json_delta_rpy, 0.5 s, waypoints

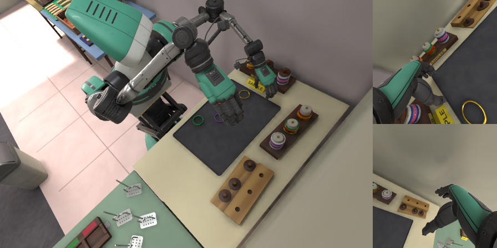R 586 -17 472, 0 0 -100, 99 -17 0, 96, tips 15 -12 123, 21 106 124, 4 106 125, -13 107 122, -28 104 102. L 520 346 96, 1 0 -100, -95 31 -1, 69, tips 15 -5 125, 21 -88 125, 4 -89 125, -12 -89 122, -28 -91 109. Base. Camera 816 -288 985, -46 26 -85, 73 66 -20

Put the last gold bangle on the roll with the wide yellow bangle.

{"right": {"position": {"x": 0.2, "y": -0.2, "z": -0.1}, "rotation": {"roll": 0.0, "pitch": -0.1, "yaw": 0.0}}, "left": {"position": {"x": -93.3, "y": -9.3, "z": -43.6}, "rotation": {"roll": -0.3, "pitch": 0.5, "yaw": -0.1}, "thumb": {"thumb_x": 0.0, "thumb_y": -0.3, "thumb_z": 0.0}, "index": {"index_x": -0.1, "index_y": 0.6, "index_z": 0.0}, "middle": {"middle_x": 0.1, "middle_y": 0.1, "middle_z": 0.0}, "ring": {"ring_x": 0.1, "ring_y": 0.4, "ring_z": 0.0}, "little": {"little_x": 0.2, "little_y": 0.7, "little_z": 0.1}}, "base": {"forward": -0.1, "left": 0.2, "turn_left": 0.0}}
